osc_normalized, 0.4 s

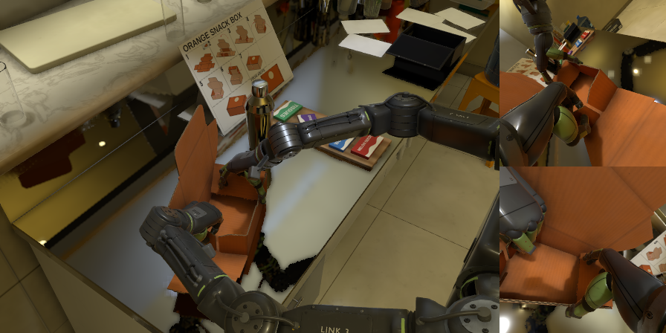R 616 -46 67, -1 1 -100, 100 7 -1, 96, tips 15 -11 122, 24 106 124, 7 104 126, -10 40 66, -22 39 60. L 608 99 41, 11 -18 -98, 3 98 -18, 0, tips 18 -33 108, 19 -49 107, 6 -46 59, -10 -43 56, -22 -42 51. Base. Camera 115 620 911, 43 -60 -67, -82 -58 -1

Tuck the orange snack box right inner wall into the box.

[0.004, -0.035, -0.033, -0.063, 0.161, -0.087, -1.00, 0.000, 0.000, 0.000, 0.000, 0.000, 0.000, 0.000, 0.017, -0.003, 0.000, 0.000, 0.000, 0.000, 0.000, 0.000, 0.000, 0.000, 0.000, 0.000, 0.000, 0.000, 1.00, 0.000, 0.000, 0.000, 0.000, 0.000, 0.000, 0.000, 0.000, 0.000, 0.000, 0.000, 0.000, 0.000, 0.000, 0.000, 0.000, 0.000, 0.000]
